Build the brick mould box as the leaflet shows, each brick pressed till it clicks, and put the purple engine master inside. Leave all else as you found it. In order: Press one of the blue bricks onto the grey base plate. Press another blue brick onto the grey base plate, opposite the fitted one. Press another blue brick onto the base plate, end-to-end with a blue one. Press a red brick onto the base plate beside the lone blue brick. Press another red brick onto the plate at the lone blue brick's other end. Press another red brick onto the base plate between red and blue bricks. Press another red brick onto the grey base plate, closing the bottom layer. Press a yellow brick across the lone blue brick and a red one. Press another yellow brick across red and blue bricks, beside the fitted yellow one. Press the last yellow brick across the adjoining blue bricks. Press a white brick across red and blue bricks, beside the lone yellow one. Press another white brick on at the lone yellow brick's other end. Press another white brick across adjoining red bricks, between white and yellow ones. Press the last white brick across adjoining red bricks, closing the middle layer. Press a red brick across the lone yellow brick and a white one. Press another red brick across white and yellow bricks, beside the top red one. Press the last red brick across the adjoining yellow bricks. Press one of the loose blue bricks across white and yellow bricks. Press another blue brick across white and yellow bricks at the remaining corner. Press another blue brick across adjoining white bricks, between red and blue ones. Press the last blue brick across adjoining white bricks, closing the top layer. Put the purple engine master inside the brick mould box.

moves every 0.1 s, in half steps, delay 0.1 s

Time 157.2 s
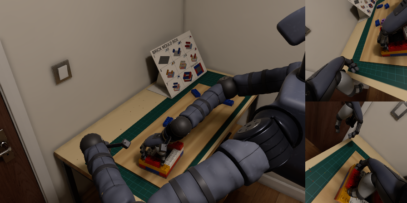C533 R492690439498600500413498548057t515510624i523583625m506582624r490543556l478541551e570638486 L448680425499600500512500401042t515482624i523425625m507425625r490460566l479461560e485629332

R503536503e512530492
hold
R503536503
hold
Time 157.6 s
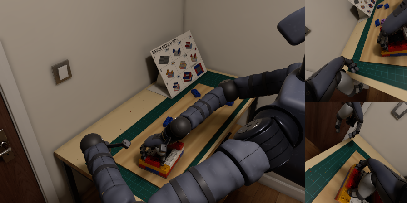C533 R492690439499600500413499549057t515510624i523583625m506582624r490543556l478541551e571641485 L448681425499600500512500401042t515482624i523425625m507425625r490460566l479461560e485629332

hold
R503518503t501517498i500492499m500492499 Lt500509500i500491500m500491500
R503504503t500499500i500499500m500499500 Lt500517500i500482500m500482500
R502500504t500498500i500501500m500501500 Lt500517500i500482500m500482500
R503496503t500497500i500502500m500502500 L500498503t500511500
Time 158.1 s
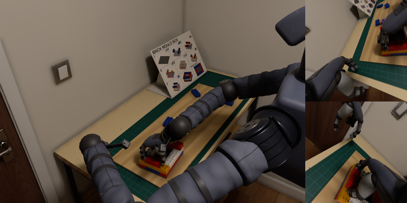C533 R492690439500600500413500549062t516507624i523584625m506584624r490543556l478541551e571641486 L447681425500600500512500401076t515498624i523407625m507407625r490460566l479461560e485630332

R503482500t500498500i500504500m500504500 L509496511
R503468503t499493500i500508500m500508500r500499502l500499501 L518498524500504500500
R511462512t499494500m500508500r500496504l500498505 L532502545500508500500
R524466530t500497500i500503500m500504501r500499505l500499504 L545502567500512500500
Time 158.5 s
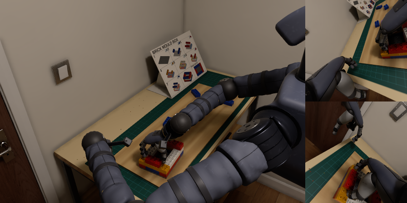C533 R494683441500600500413499548076t515501624i523592625m506592624r490541558l478540554e571639487 L452681432500600500508500400080t515501624i523405625m507405625r490460566l479461560e485631335

R546478557r500499503e538488560 L564500594500516500500
R569492582500502500500t500501500r500501505l501499504e564492581 L580500614500520500500
R588498605l501499504e593498594 L588500627500522500500
R602500620499502499500l501499504e618496596 L590498631500522500500
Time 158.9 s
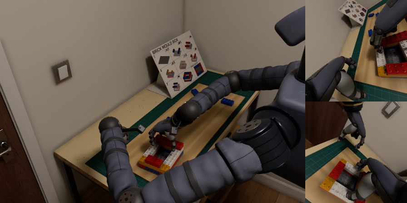C533 R507681456499600501413499549075t515502624i523591625m506592625r490541563l479539558e585637504 L467681454500600500495500400080t515501624i523405625m507405625r490460566l479461560e482637353

R607500624r500500502e634488593 L591498632500522500500
R607500624499502499500e645478581 L593500630500524500500
R607500624r500499501e654472564 L593500630501524501500
R605500623501502499500r500499501e656464547 L591500629501522501500
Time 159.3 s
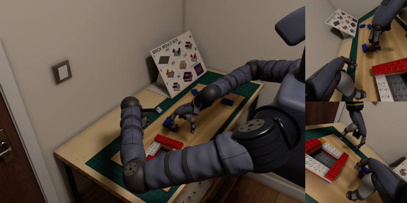C533 R530681484499600500414500550074t515502624i523591625m506591625r490541565l479539560e616633522 L487681483500600500477500403080t515501624i523405625m507405625r490460566l479461560e485641382

R593502609501504499500e641462529 L587500625501522501500
R578500590 L581504617501520501500
R553500563 L568524598501518501500
R533500538 L553550576500514500500
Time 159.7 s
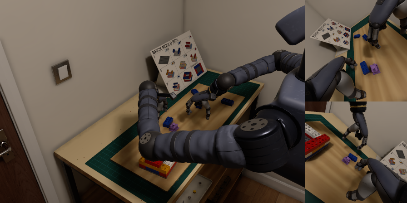C533 R547681504500600500414500552074t515502624i523591625m506591625r490540566l479539560e642626525 L505683508500600499462499407080t515501624i523405625m507405625r490460566l479461560e497639408

R514500518 L533562550501508499500
L519560530503504500500
L506538511
hold
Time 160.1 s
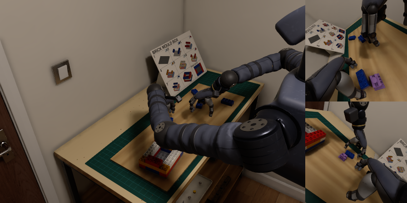C533 R549681506500600500414500552074t515502624i523591625m506591625r490540566l479539560e645625525 L510694516500600499458499409080t515501624i523405625m507405625r490460566l479461560e507640418

hold
L499502499
hold
R500500503t500497500i500503500m500503500 L500504500t500496500i500505500m500504500
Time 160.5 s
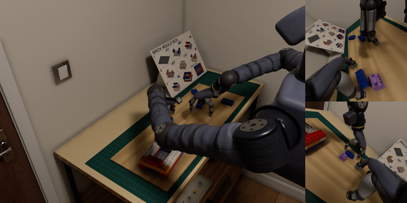C533 R549681506500600500415500552074t515502624i523591625m506591625r490540566l479539560e645625525 L510694516500600500458500409080t515501624i523405625m507405625r490460566l479461560e507641417

R501500514500504500500 L500516500t500495500i500506500m500505500
R503500532500510500500 L499528499t500495500i500506500m500505500
R505500563500518500500 L500526500t500495500i500506500m500505500
R506500593500524500500 L500516500t500495500i500506500m500505500
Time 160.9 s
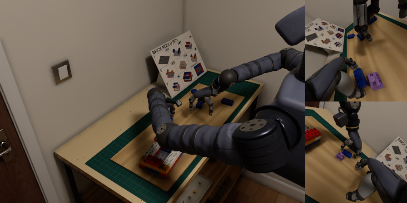C533 R550681516500600500420500560080t515499624i523594625m507594625r490540566l479539560e647624525 L510699516500600500458500409067t515494624i523414625m507412625r490460566l479461560e508642418

R506498620500530500500 Lt500495500i500506500m500505500
R508500636500536500500e507482504 L500502500t500495500i500506500m500505500
R510500642500538500500 Lt500501500i500500501m500505500
R509498644501538501500 L497494497t500499500i500501500m499500500
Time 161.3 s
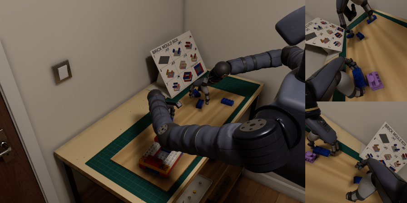C533 R551681542500600499436501577080t515499624i523594625m507594625r490540566l479539560e648621526 L510700516500600500458500409061t515493624i524417625m507416625r490460566l479461560e508643418

R509500644501538501500 L492462482500502500500t501487500i500506500m499505500r500500499l500500499
R508504641501538501500 L484426461t502474497i499512499m500510498r500500497l500500497e445484454
R507524624501534499500 L469418424500504500500t502466494i499517498m500515497e425486422
R505546603503528500500 L457430389r500500497e420494394
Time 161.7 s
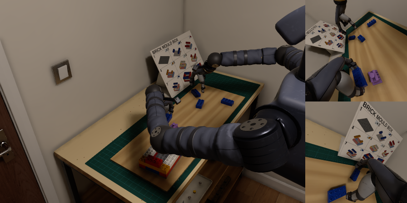C533 R554683573500600499459501591080t515499624i523594625m507594625r490540566l479539560e640622526 L506687508499600500457500410058t515490624i524417625m507417625r490460563l479461557e498640408

R501560571503520500500 L448452366499506499500t502467493i499519497m499517496r500500497l501499497
R501558541503512500500 L443470356500506497500
R502536518 L443486350499506499500r500500497
R502514504 L443496350499506499500r500500497l500500498
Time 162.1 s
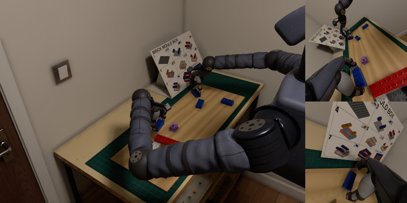C533 R554694584500600499469501595080t515499624i523594625m507594625r490540566l479539560e633627525 L494680478499600501453500412058t515490624i524418625m506417625r490460560l479460554e485641379

L448500360497506497500
L452502377497506497500r500499498l500500498
R499500499 L464508411e497484419
L478514446499502499500e498488451
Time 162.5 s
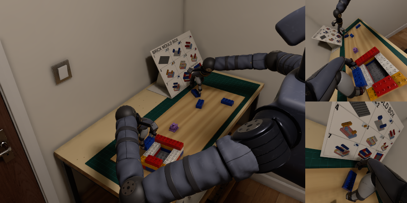C533 R554694583500600500469500595080t515499624i523594625m507594625r490540566l479539560e633628525 L484681452500600500450500413058t515490624i524418625m506417625r491459558l479460552e483639355

L492510476m500516496r499499499l500499499
L498504493
hold
Li498518498r500499499l500499499
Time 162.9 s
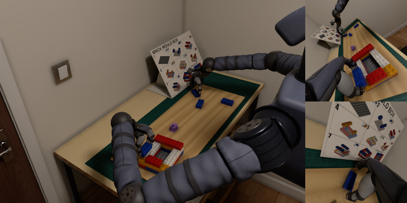C533 R554694584500600500469500595080t515499624i523594625m507594625r490540566l479539560e633628525 L483682449500600500450500413058t515490624i524418625m507417625r490458557l478459551e483638352

hold
L501510499
L501520499
L503524497
L503520497
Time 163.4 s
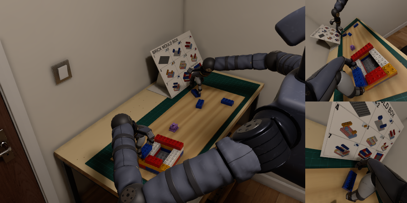C533 R554694584500600500469500595080t515499624i523594625m507594625r490540566l479539560e633628525 L484685449500600500450500413058t515490624i524418625m507417625r490458556l478458551e484640352

L503518497
L501514499
L500508500
hold
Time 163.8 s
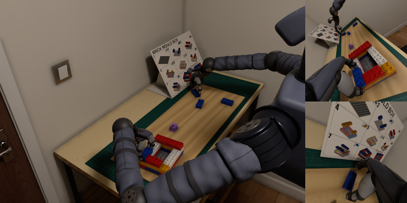C533 R554694584500600500469500595080t515499624i523594625m507594625r490540566l479539560e633628525 L484688448500600500450500413058t515490624i524418625m507417625r490458556l478458551e484641352

hold
L500516500
L500526500
L500534500
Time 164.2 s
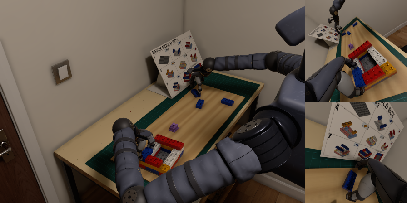C533 R554694583500600500469500595080t515499624i523594625m507594625r490540566l479539560e633628525 L484688448500600501450501413058t515491624i524418625m507418625r490458556l478458551e484641352

L499538499
L499536499
L499536499
hold
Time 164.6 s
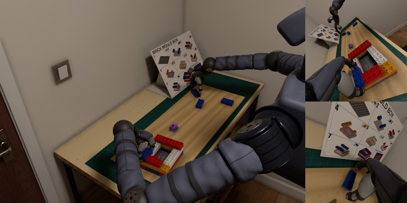C533 R555694583500600500469500595080t515499624i523594625m507594625r490540566l479539560e633628525 L484690449500600502450501413058t515492624i524419625m507419624r490458556l478458551e485642352

L497536497
hold
hold
R495520503t500507500i500494500m500495500 L498518496t501482498i499508499m500507499
R495534503 L498502496t500499500i500500501m500501500
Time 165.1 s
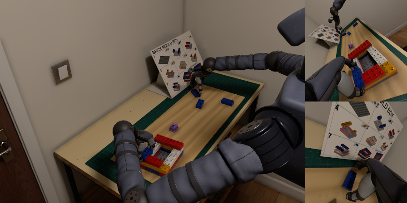C533 R555694583500600500469499595080t515499624i523594625m507594625r490540566l479539560e633628525 L484690448500600502450502413058t515492624i524419625m507419624r490458556l478458551e485642352

R496530502t500507500i500494500m500495500 L499498499t500502500i500499500m500499500
R499514501t500506500i500494500m500495500 L499494499t500503500i500498500m500498500
R501504499t500506500i500494500m500495500 L500482497t500503500i500497500m500497500
Rt500505500i500494500m500495500 L500468494500496500500t500506500i500492500m500493501r500501502l500501501
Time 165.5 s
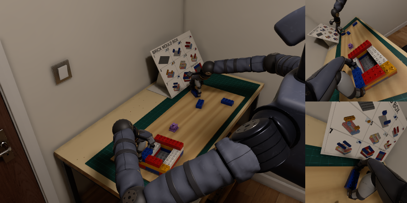C533 R554700584500600500469500595064t515508624i523585625m506587625r490540566l479539560e632630525 L484689448500600500450500414064t515495624i524416625m507416624r490458556l478458551e484641352

Rt500500501i500499500m500495500 L489462474500480500500i500491500m500490501r500503503l501502505
R499494499m500499500 L476466449500462500500t500503500i500494500m500494501r500502506l500501504
R498460490500498500500t501514499i500495500m500496499r500500499l500500499e509476508 L464478420500442500500r500501504l501502504
R495426479500492500500t502527496i499488499m500491498r500500497l500500497 L457490403500430500500t500499500r500500503l500501504
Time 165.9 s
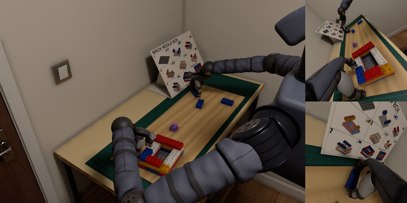C533 R554699583500600500469500595062t515507625i523584625m506584625r490540566l479539560e633628525 L480682441500600500469500405077t515500624i524408626m507407625r490460561l478460555e485635337

R489416464500484500500t502535493i499483499m499485497l501500497 L462496410500436500500r500500502l501501504
R483430447500476500500t502532494r500500497 L473500434500452500500m499500500r500500502l500499503
R476454431500468500500t502532493i499481498m499483496r500500497l501501497 L485502465500474500500r500500502l500500502
R471474412499460499500 Lr500500502l500500501
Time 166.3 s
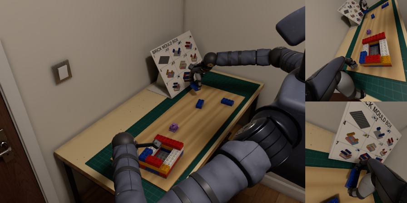C533 R551682574500600501456499590058t515511624i524584626m506584625r490540562l479539557e639622526 L473681423500600500511500401076t515499624i524408626m506408625r490460564l479461559e490626321

R461488390497450500500t502533493r500500497 Lr500500502
R457496374499444501500m500484497r500500497l500500498e507494501
R455500358500438500500
R452500353499434499500
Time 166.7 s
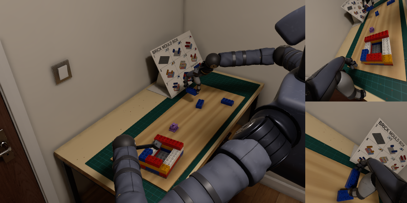C533 R543680549500600501425500566057t515511624i524583626m506584625r490540559l479540553e641621527 L473681423500600500512500401076t515499624i524408626m506408625r490460566l478461560e490626321

R450502351497434500500r500501498l500501498
R450502351497434500500
R450502351500432500500e446502500
R450500351500434500500r499501499l500501499 L500500500500498500500
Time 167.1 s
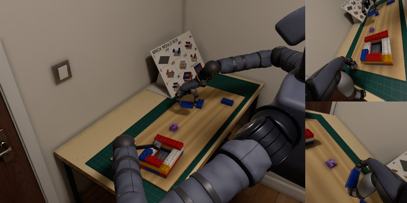C533 R531680512500600501401500515057t515511624i524583626m507584625r491541557l479541551e633623526 L473681423500600500512500401076t515499624i524408626m506408625r490460566l478461560e490626321

R449498350499434501500
R449500350497434500500
R450500351499434499500t503533493r500502499
R450500354500434500500e395504471
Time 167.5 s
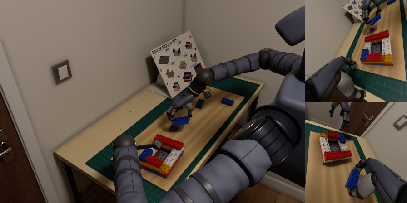C533 R521680484500600500404500472057t515511624i524583626m507584625r490542556l478541551e613626523 L473681423500600500513500401076t515499624i524408626m506408625r490460566l478461560e490626321

R453500360499436501500e393502461
R455498367499440501500
R462498383500448500500
R469500400500456500500
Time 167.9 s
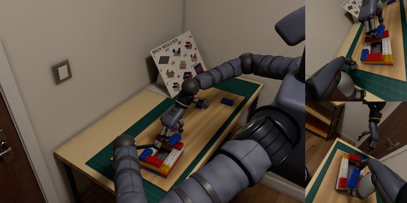C533 R511680453500600500427500431057t515511624i524583626m507584625r490543556l478541551e591627513 L473681423500600500513500401076t515499624i524408626m506408625r490460566l478461560e490626321

R476502422499466501500
R481502440499474501500
R488508460499482501500
R493512475499490501500
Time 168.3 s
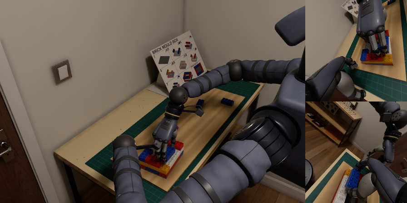C533 R506680437500600500446500416057t515511624i524583626m507584625r490543556l478541551e580629504 L473681423500600500513500401076t515499624i524408626m506408625r490460566l478461560e490626321

R498508490500496500500
R500502497500498500500
hold
hold
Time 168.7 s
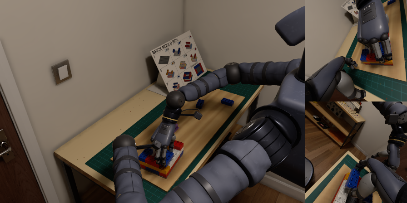C533 R505682435500600500449500414057t515511624i524583626m507584625r490543556l478541551e579630503 L473681423500600500513500401076t515499624i524408626m506408625r490460566l478461560e490626321

R500510503500502500500
R499520504
R499522504500502500500
R497520503
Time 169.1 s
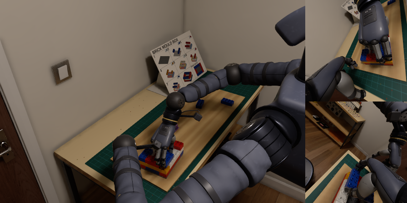C533 R505685436500600500448500414057t515511624i524583626m507584625r490543556l478541551e580631503 L473681423500600500513500401076t515499624i524408626m506408625r490460566l478461560e490626321

R497518503
R499514501
R500508500
hold
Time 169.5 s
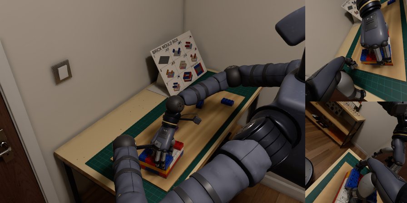C533 R504688436500600500448500414057t515511624i524583625m507584625r490543556l478541551e580633502 L473681423500600500513500401076t515499624i524408626m506408625r490460566l478461560e490626321

hold
R500516500e499500499
R500528500
R501534501
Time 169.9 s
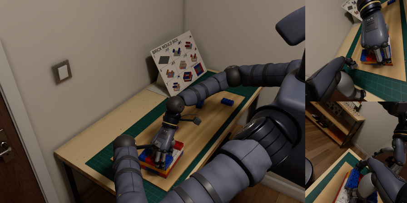C533 R504689436499600500448499414057t515510624i524582625m507583625r490543556l478541551e580633502 L473681423500600500513500401076t515499624i524408626m506408625r490460566l478461560e490626321

R500540503
R500538503
R502538504
hold
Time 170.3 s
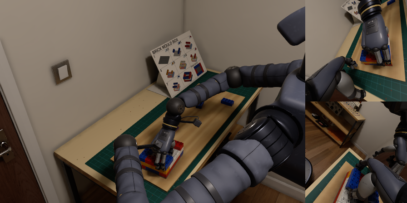C533 R504690435499600500448500415057t515509624i524582625m507582624r490543556l478541551e580633501 L473681423500600500513500401076t515499624i524408626m506408625r490460566l478461560e490626321

hold
R502522504
R502508504
R502494504
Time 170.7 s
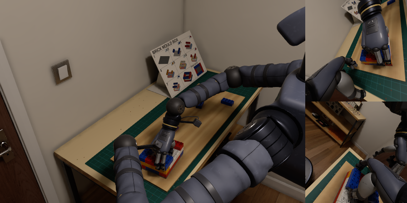C533 R504690436500600500448500414058t515510624i524582625m506582625r490543556l478541551e580633501 L473681423500600500513500401076t515499624i524408626m506408625r490460566l478461560e490626321

R502480504
R501468501
R501464499
R501476499
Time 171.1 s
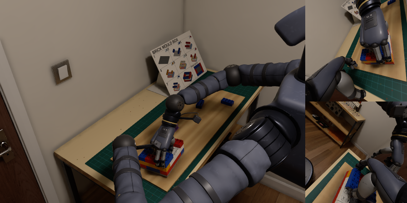C533 R504684436500600500448500414058t514510624i524582625m506583625r490543556l478541551e580631503 L473681423500600500513500401076t515499624i524408626m506408625r490460566l478461560e490626321

hold
hold
hold
R502512494500504503500
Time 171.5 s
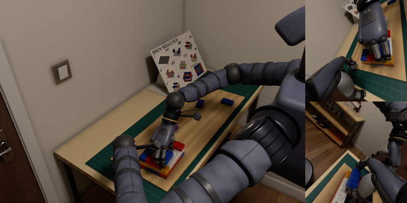C533 R504683436500600500448500414058t515510624i524582625m507583625r490543556l478541551e580630503 L473681423500600500513500401076t515499624i524408626m506408625r490460566l478461560e490626321

R505522488500506506500
R502524491502504504500
R497520500
R497518503e500504497
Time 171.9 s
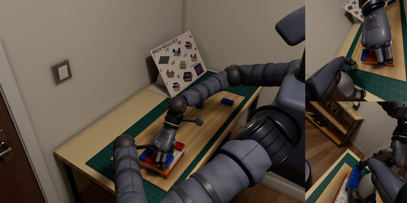C533 R504688435497600501446499416058t515510624i524582625m507583625r490543556l478541551e580633502 L473681423500600500513500401076t515499624i524408626m506408625r490460566l478461560e490626321

R499514501e501504499
R500508500
L500500500
hold
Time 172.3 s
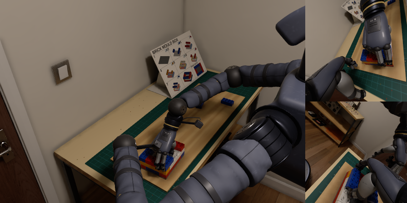C533 R504689435497600501446499416058t515510624i524582625m507583625r490543556l478541551e580633502 L473681423500600500513500401076t515499624i524408626m506408625r490460566l478461560e490626321

hold
R499504499
R499502499
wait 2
R499516499
R499528499
R500534500
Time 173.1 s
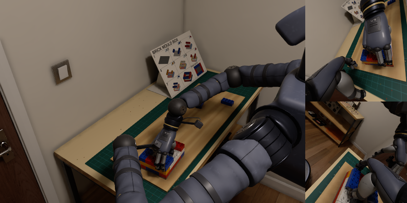C533 R504690435497600501446499416058t515509624i524581625m507582625r490543556l478541551e580634502 L473681423500600500512500401076t515499624i524408626m506408625r490460566l478461560e490626321

R499540501
R499544501
R500548503
hold
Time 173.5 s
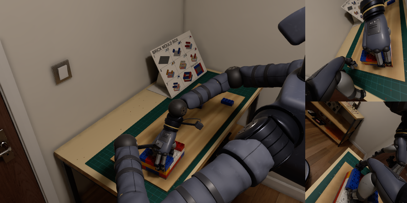C533 R504690434497600502445500416058t514507624i524580625m506580624r490543556l478541551e580634501 L474680423500600500513500401076t515499624i524408626m506408625r490460566l478461560e490626321

R500546506496498499500
hold
hold
R500530506
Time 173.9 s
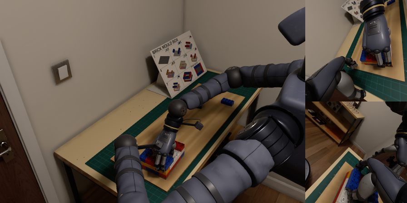C533 R504690434497600503446500416058t515507624i524580625m506580624r490543556l478541551e579634501 L474680423500600500513500401076t515499624i524408626m506408625r490460566l478461560e490626321

R499516504494498498500e506506502
R499500504496500496500
R500484503497500497500
R500470503496500499500
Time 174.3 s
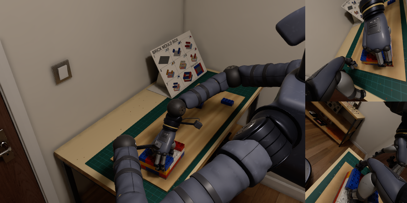C533 R504689434499600502446501416058t515509624i524581625m506581625r490543556l478541551e579632502 L473681423500600500513500401076t515499624i524408626m506408625r490460566l478461560e490626321

R500462500
R501474499499500499500
R501488499
Rm499485496
